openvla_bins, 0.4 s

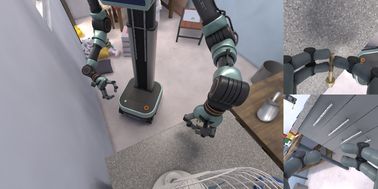R -168 0 816, 74 64 -19, -53 74 41, 30, tips 0 -24 129, 12 23 131, -12 23 131. L 216 142 528, -6 65 76, -85 -43 31, 2, tips 0 12 128, 12 -8 130, -12 -8 130. Camera 1455, -4 -55 -84

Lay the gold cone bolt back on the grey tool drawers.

128 128 128 128 128 128 60 128 128 128 128 128 128 128 128 128 168 153 142 158 146 117 0 128 128 128 128 128 128 128 128 128
